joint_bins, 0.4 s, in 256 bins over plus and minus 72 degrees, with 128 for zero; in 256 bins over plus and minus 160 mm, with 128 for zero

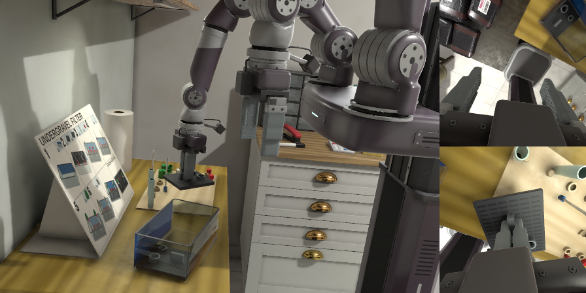R joints -8 44 41 81 -1 13 -26, 432 -135 103, 1 0 -100, 57 -82 1, 8. L joints 25 0 26 124 0 31 -10, 302 301 333, -1 0 -100, 25 -97 0, 94. Torso joints 776. Base. Camera 398 1010 519, -4 -96 -28, -100 2 9

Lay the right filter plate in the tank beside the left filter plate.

111 123 125 130 129 134 79 0 128 128 128 128 128 128 128 255 128 128 128 128
